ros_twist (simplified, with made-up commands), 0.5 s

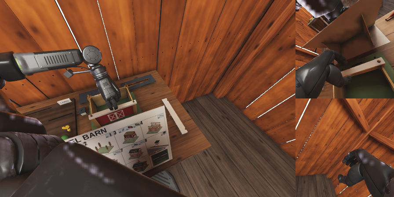R 408 -370 1291, 49 9 -86, 85 15 50, 40, tips 15 20 124, 21 74 125, 4 74 125, -12 75 122, -27 77 109. L 294 320 978, 4 6 -100, 54 84 7, 40, tips 15 -20 124, 23 -75 125, 6 -74 125, -10 -40 66, -22 -39 60. Base. Head 22 51. Camera 66 28 1425, 57 24 -79, 38 -93 -1

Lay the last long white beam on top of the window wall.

right_twist: {linear: {x: 0.000, y: 0.000, z: 0.000}, angular: {x: 0.00, y: 0.00, z: 0.00}}
right_gripper: {position: 0.040}
right_thumb: {thumb_x: 0.000, thumb_y: 0.000, thumb_z: 0.000}
right_index: {index_x: 0.000, index_y: 0.000, index_z: 0.000}
right_middle: {middle_x: 0.000, middle_y: 0.000, middle_z: 0.000}
right_ring: {ring_x: 0.000, ring_y: 0.000, ring_z: 0.000}
right_little: {little_x: 0.000, little_y: 0.000, little_z: 0.000}
left_twist: {linear: {x: -0.001, y: 0.011, z: 0.019}, angular: {x: -0.04, y: 0.01, z: 0.98}}
left_gripper: {position: 0.037}
left_thumb: {thumb_x: 0.000, thumb_y: -0.003, thumb_z: 0.000}
left_index: {index_x: 0.000, index_y: 0.000, index_z: 0.000}
left_middle: {middle_x: 0.000, middle_y: 0.000, middle_z: 0.000}
left_ring: {ring_x: 0.000, ring_y: 0.000, ring_z: 0.000}
left_little: {little_x: 0.000, little_y: 0.000, little_z: 0.000}
cmd_vel: {linear: {x: 0.000, y: 0.000}, angular: {z: 0.000}}
head: {pan: 0.00, tilt: 0.00}
